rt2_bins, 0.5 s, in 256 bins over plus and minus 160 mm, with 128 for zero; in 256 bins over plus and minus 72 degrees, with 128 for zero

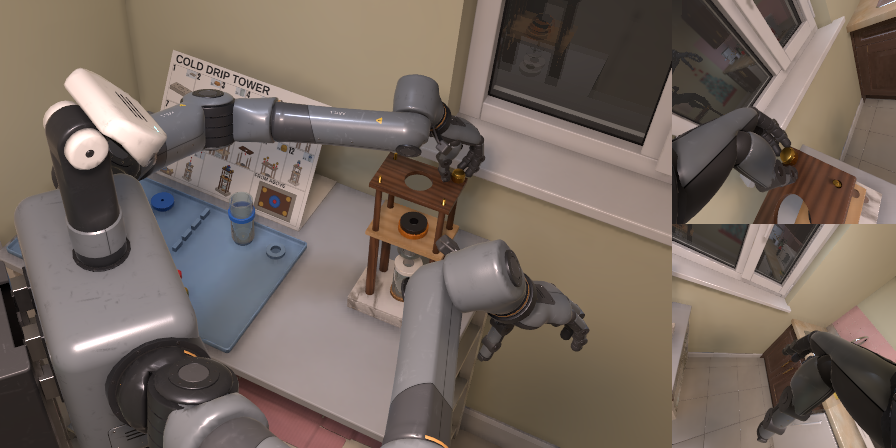R 542 -224 1338, 0 0 -100, 100 0 0, 96, tips 17 -13 122, 29 106 123, 6 107 125, -18 107 121. L 730 256 1162, -1 0 -100, -99 -10 1, 27, tips 16 -25 124, 26 -71 125, 6 -67 124, -13 -42 57. Base. Camera -14 -780 2315, 30 62 -72, 91 -40 3

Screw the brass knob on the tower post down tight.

0 128 128 128 128 128 128 0 128 128 128 128 128 128 128 128 128 128 128 128 129 127 128 129 128 221 183 129 128 128 128 128 128 128 126 128 128 128 134 128 128 128
